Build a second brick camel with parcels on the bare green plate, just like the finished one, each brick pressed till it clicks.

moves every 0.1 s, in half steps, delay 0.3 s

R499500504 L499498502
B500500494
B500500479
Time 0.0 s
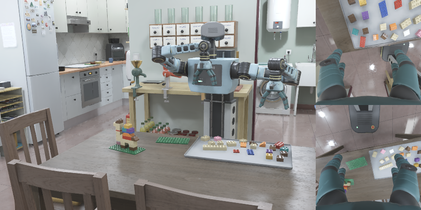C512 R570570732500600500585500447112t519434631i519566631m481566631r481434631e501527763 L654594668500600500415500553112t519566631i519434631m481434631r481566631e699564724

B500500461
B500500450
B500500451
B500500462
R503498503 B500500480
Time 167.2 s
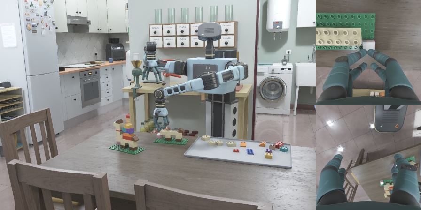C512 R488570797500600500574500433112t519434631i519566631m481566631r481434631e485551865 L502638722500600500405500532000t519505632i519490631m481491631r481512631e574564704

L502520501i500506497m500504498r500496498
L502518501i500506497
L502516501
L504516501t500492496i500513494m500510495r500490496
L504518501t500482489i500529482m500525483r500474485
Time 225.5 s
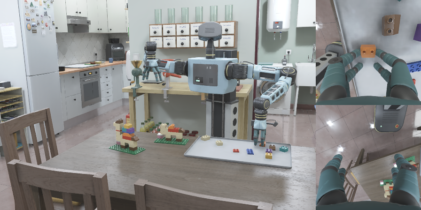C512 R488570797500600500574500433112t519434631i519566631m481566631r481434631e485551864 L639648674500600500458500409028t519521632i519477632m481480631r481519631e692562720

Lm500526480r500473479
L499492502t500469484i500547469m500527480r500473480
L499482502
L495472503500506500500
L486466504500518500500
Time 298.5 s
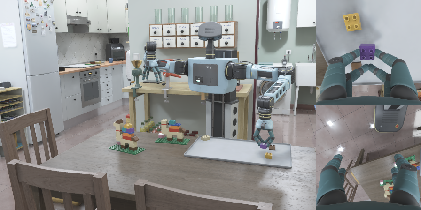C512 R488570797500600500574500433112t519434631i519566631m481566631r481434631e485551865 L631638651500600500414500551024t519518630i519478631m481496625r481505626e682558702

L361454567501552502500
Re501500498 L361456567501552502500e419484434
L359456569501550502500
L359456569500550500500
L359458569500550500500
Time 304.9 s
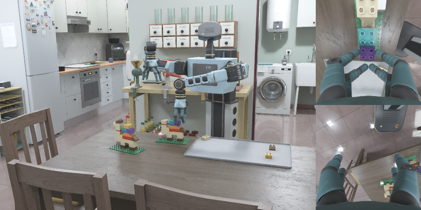C512 R488570797500600500574500433112t519434631i519566631m481566631r481434631e485551865 L531622701500600496534504594038t519526630i519471631m481487627r481514627e603551681

Lm500496501r500504501
Lm500497501
Lr500502500
hold
hold
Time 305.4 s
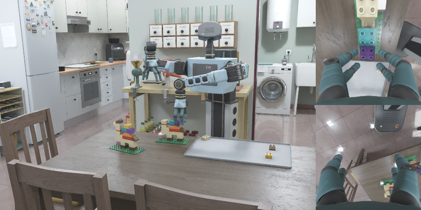C512 R488570797500600500574500433112t519434631i519566631m481566631r481434631e485551865 L531622701500600496534504594044t519530631i519470631m481470631r481530631e603551681

L502488501
L504476499
L508458500500494500500
L516448503502484501500
L536458504502466501500
L560478507502448501500
L581506509502436501500
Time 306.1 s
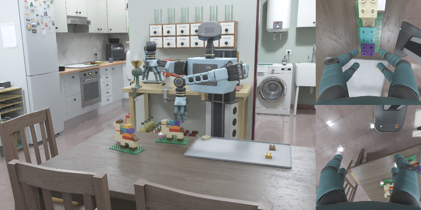C512 R488570797500600500574500433112t519434631i519566631m481566631r481434631e485551865 L532616701499600496531504595044t519530631i519470631m481470631r481530631e605548681

L593526511502432499500
L599546512504430499500e575512487
L600558513504430499500
L599566512504430501500
L594570513502432501500
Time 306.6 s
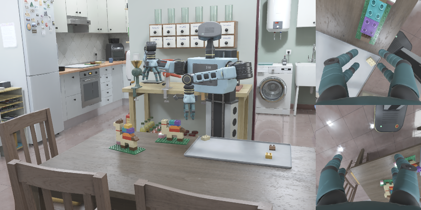C512 R488570797500600500574500433112t519434631i519566631m481566631r481434631e485551865 L548617702500600498487502599044t519530631i519470631m481470631r481530631e618548678

L580568511502440501500
L562562510502448501500
L540554506502462501500
L524544503500476500500
L512534501
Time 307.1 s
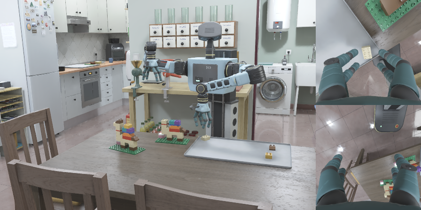C512 R488570797500600500574500433112t519434631i519566631m481566631r481434631e485551865 L566632705500600500443500582044t519530631i519470631m481470631r481530631e634554677

L506522502
L502512501
L502504501500500500500
hold
hold
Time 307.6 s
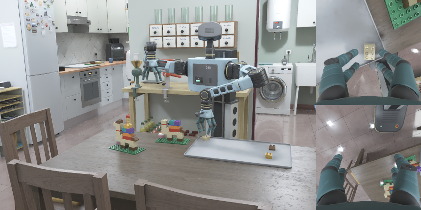C512 R488570797500600500574500433112t519434631i519566631m481566631r481434631e485551865 L569639705500600500435500576044t519530631i519470631m481470631r481530631e635557677

L500512500
L500524500
L500532500
L502532501
L501524502
L501518502
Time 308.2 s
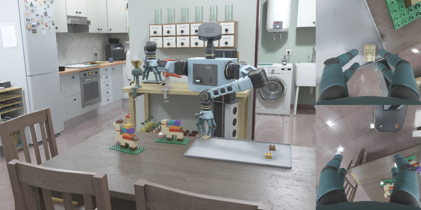C512 R488570797500600500574500433112t519434631i519566631m481566631r481434631e485551865 L569641705500600500435500576044t519530631i519470631m481470631r481530631e634559677

hold
hold
L505500497e498490499
L506500493e504492499
L509498492
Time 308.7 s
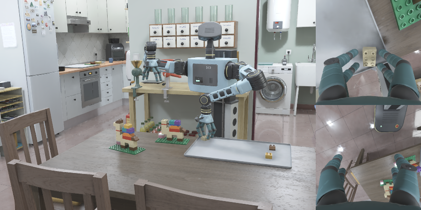C512 R488570797500600500574500433112t519434631i519566631m481566631r481434631e485551865 L569646705500600500435500576044t519530631i519470631m481470631r481530631e633560677

L508500494
L507504496
L504508499
L502510501
L502510501
